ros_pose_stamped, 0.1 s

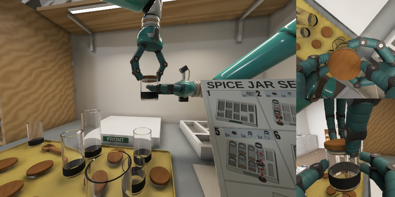R 522 -74 244, 1 100 0, 100 -1 0, 52, tips 0 -38 145, 12 31 147, -12 31 147. L 522 -67 286, 0 2 -100, 31 -95 -2, 51, tips 0 33 144, 12 -34 146, -12 -35 146. Base. Camera 188 -13 237, 99 -14 -8, -14 -99 0
right_pose: {position: {x: 0.5225, y: -0.0738, z: 0.2445}, orientation: {x: -0.502, y: -0.496, z: -0.502, w: 0.500}}
right_gripper: {position: 0.0518}
right_thumb: {thumb_x: 0.0000, thumb_y: -0.0376, thumb_z: 0.1453}
right_index: {index_x: 0.0115, index_y: 0.0314, index_z: 0.1465}
right_middle: {middle_x: -0.0115, middle_y: 0.0312, middle_z: 0.1465}
left_pose: {position: {x: 0.5221, y: -0.0667, z: 0.2864}, orientation: {x: -0.988, y: -0.156, z: -0.002, w: 0.010}}
left_gripper: {position: 0.0507}
left_thumb: {thumb_x: 0.0000, thumb_y: 0.0330, thumb_z: 0.1444}
left_index: {index_x: 0.0115, index_y: -0.0344, index_z: 0.1462}
left_middle: {middle_x: -0.0115, middle_y: -0.0353, middle_z: 0.1462}
base: {forward: 0.0000, left: 0.0000, turn_left: 0.000}

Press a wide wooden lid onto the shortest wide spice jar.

right_pose: {position: {x: 0.5225, y: -0.0733, z: 0.2460}, orientation: {x: -0.501, y: -0.496, z: -0.502, w: 0.501}}
right_gripper: {position: 0.0369}
right_thumb: {thumb_x: 0.0000, thumb_y: 0.0022, thumb_z: 0.1304}
right_index: {index_x: 0.0115, index_y: -0.0033, index_z: 0.1345}
right_middle: {middle_x: -0.0115, middle_y: -0.0035, middle_z: 0.1346}
left_pose: {position: {x: 0.5211, y: -0.0666, z: 0.2724}, orientation: {x: -0.988, y: -0.156, z: -0.002, w: 0.010}}
left_gripper: {position: 0.0360}
left_thumb: {thumb_x: 0.0000, thumb_y: -0.0059, thumb_z: 0.1281}
left_index: {index_x: 0.0115, index_y: -0.0012, index_z: 0.1363}
left_middle: {middle_x: -0.0115, middle_y: -0.0009, middle_z: 0.1356}
base: {forward: 0.0000, left: -0.0001, turn_left: 0.000}
